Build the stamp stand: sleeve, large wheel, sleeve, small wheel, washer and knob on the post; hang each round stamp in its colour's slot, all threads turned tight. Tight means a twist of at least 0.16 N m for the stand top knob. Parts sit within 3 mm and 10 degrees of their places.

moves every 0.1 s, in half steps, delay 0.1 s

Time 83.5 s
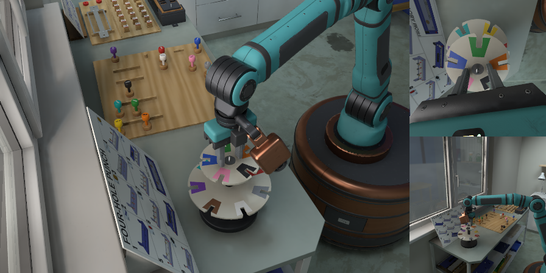C544 R510691425500600500587500550039

R502462547
R501476582500498500506
R501498623500496500500
R499514651500494500500
R500526670500492500500
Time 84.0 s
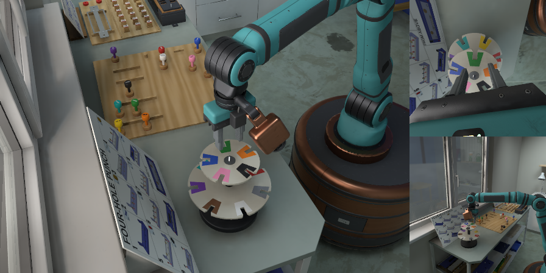C544 R510686436500600500586499551045

R499534676500492500500
R499540676500492500500
R499542676501492501500
R501544674501492501500
R501546674501492501500
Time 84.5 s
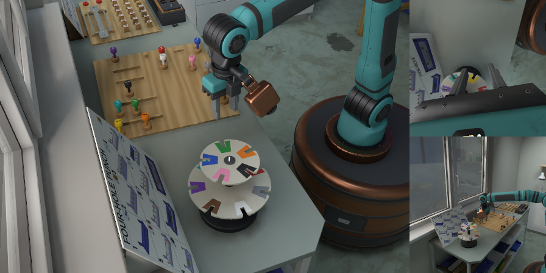C544 R509694471500600500583500556045

R501548674500492500500
R498552674500492500500
R500552673501492501500
R500556673503492500500
R500558670503492500500
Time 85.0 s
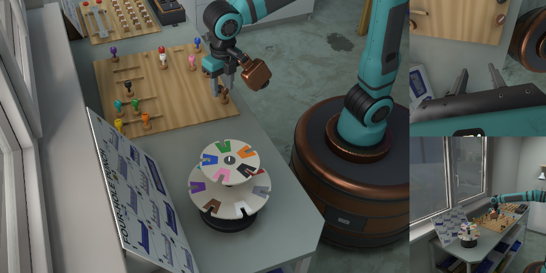C544 R509704507500600499579501561045

R500562667503492500500
R499564654
R500566635501496501500
R499564595
R500558557
